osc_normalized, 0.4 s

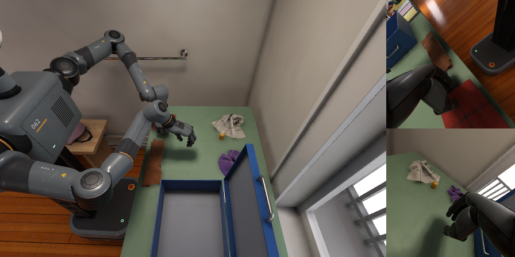R 587 93 114, -1 0 -100, 100 -7 -1, 22, tips 17 28 123, 25 66 124, 6 66 124, -14 66 121. L 443 238 32, 0 34 -94, -1 94 34, 30, tips 17 -23 123, 26 -70 125, 6 -70 124, -15 -70 121. Base. Camera 666 -450 825, -5 65 -76, 100 5 -2

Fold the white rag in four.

[0.000, 0.000, 0.000, 0.000, 0.000, 0.000, 0.55, 0.000, 0.000, 0.000, 0.000, 0.000, 0.000, 0.000, 0.000, 0.000, 0.000, 0.000, 0.000, 0.000, -0.022, -0.002, -0.116, -0.003, -0.005, 0.36, 0.000, 0.000, 0.000, 0.000, 0.000, 0.000, 0.000, 0.000, 0.000, 0.000, 0.000, 0.000, 0.000, 0.000, 0.000]
